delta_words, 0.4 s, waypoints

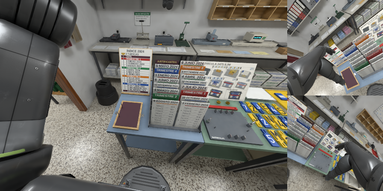R 434 11 178, 0 100 0, 14 0 99, 96, tips 15 -12 123, 23 106 124, 6 106 125, -10 40 66, -21 39 60. L 67 6 358, 0 100 0, -14 0 -99, 96, tips 15 12 123, 23 -106 124, 6 -106 125, -10 -40 66, -21 -39 60. Base. Head 8 45. Camera 600, 0 71 70, 100 0 0

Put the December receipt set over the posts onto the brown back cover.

R left 1 tipaway 0t500500500i500500500m500500500r500499500l500500500 L left 1 tipaway 0t500500500i499500500m500500500r500500501l500500500 B512476521
